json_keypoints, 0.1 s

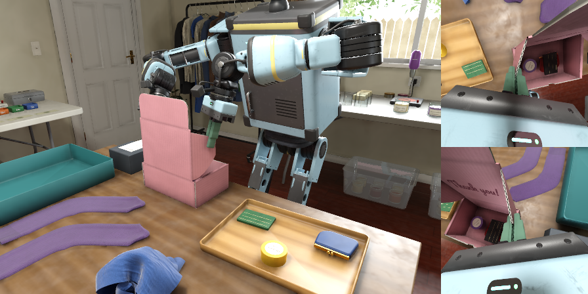R 522 -170 970, 62 38 -69, 53 -85 1, 2. L 501 85 989, 27 -10 -96, -33 -94 0, 2. Base. Camera 1064 648 1277, -69 -64 -35, -68 74 -1
{"right": {"points": [447.8, -215.5, 1052.7, 515.8, -160.9, 969.6, 527.5, -179.4, 969.9]}, "left": {"points": [469.1, 97.0, 1103.8, 497.4, 74.8, 988.8, 504.7, 95.6, 988.7]}, "base": [0.0, 0.0, 0.000]}

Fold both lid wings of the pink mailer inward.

{"right": {"points": [438.8, -192.1, 1051.6, 513.9, -149.4, 967.7, 522.1, -168.1, 967.9]}, "left": {"points": [467.3, 82.9, 1100.5, 496.7, 66.4, 984.9, 500.1, 86.3, 984.7]}, "base": [0.1, 0.0, 0.000]}
